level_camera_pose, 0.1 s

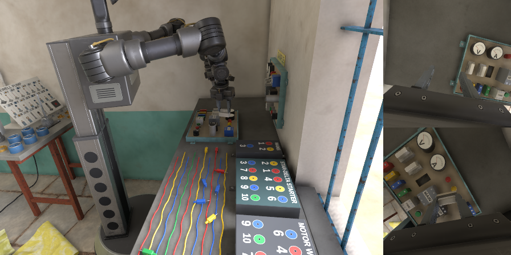R 131 436 1097, 9 98 18, 88 0 -48, 41. L 118 409 1388, 20 98 -3, -17 0 -98, 60. Base. Camera 555, -3 43 90, 100 8 0
R533609524509598518588500452041 L530602597520598497483500402060 B500500500

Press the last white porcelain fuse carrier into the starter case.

R527609540506598520596500472030 L529602597
